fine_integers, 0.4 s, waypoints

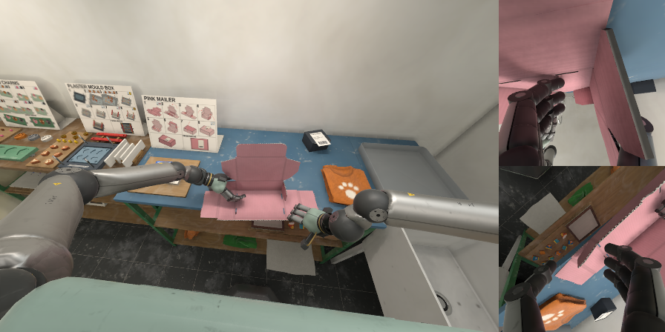R 409 -168 918, 39 19 -90, 44 82 37, 75, tips 0 -50 145, 23 43 147, 0 43 147, -23 43 147. L 563 93 862, 10 -85 -51, 98 -1 20, 53, tips 0 36 145, 23 -35 146, 0 -34 146, -23 -34 147. Base. Head 6 49. Camera 131 7 1538, 65 7 -76, 10 -99 0
40859,-16813,91798,7387,26707,4216,7471,0,-4965,14531,2303,4270,14661,0,4276,14667,-2303,4262,14658,56265,9288,86205,16448,14566,-7090,5255,0,3623,14478,2303,-3480,14640,0,-3402,14646,-2303,-3422,14666,0,0,0,1044,8542

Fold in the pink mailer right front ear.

44189,-14051,88198,7599,26839,3051,6740,0,-4460,14527,2303,4130,14661,0,4094,14668,-2303,4125,14660,56045,9466,85405,16535,14551,-7015,3770,0,3178,14441,2303,-3933,14796,0,-3452,14700,-2303,-3464,14681,41,18,6,1070,8541
